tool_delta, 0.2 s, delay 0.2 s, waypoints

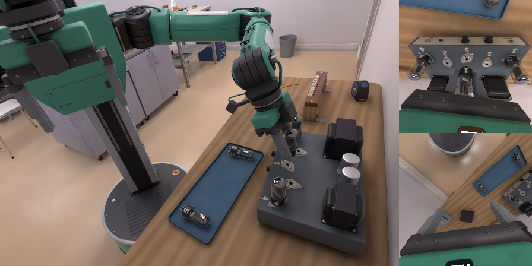R -218 153 305, 0 100 0, 92 0 40, 110. L 151 381 395, 34 91 -24, 62 -2 79, 31. Camera 506, -11 60 79, 98 18 0

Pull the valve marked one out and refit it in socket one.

R500500500 L497512499513515556490
